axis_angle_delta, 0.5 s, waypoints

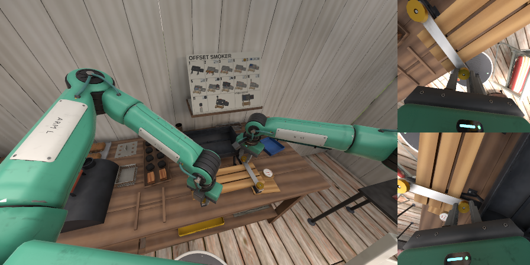R 562 -170 161, 0 0 -100, 64 77 0, 26. L 353 13 160, 0 0 -100, -42 -91 0, 26. Base. Head 6 41. Camera 139 8 680, 75 8 -66, 10 -99 0

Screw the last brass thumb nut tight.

right position: 0.0 0.0 0.0; rotation: -0.02 0.02 -1.00 2.1; gripper: 0.0
left position: 0.0 0.0 0.0; rotation: 0.01 0.03 -1.00 2.1; gripper: 0.0
base: 0.0 0.0 0.0
head: -0.1 0.0
